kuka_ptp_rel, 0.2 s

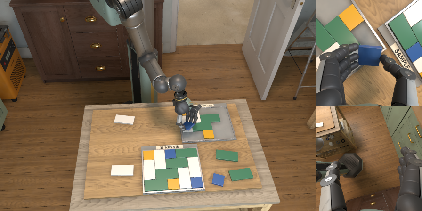R joints 78 120 -41 136 -70 47 172, 316 -375 1332, 40 46 -80, 74 -67 -1, 126, tips 0 -75 145, 23 74 147, 0 74 147, -23 74 147. L joints -15 -2 77 116 58 -96 70, 2 641 930, -7 32 -94, 94 35 5, 45, tips 0 32 145, 23 -31 146, 0 -31 146, -23 -31 146. Torso joints 877. Base. Camera 597 1315 2063, -36 -56 -75, -84 54 0

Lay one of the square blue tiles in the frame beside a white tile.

L: PTP_REL {A1 -1.46, A2 -1.33, A3 6.46, A4 -0.83, A5 3.56, A6 -1.69, A7 3.56}
L: GRIP(30.1)
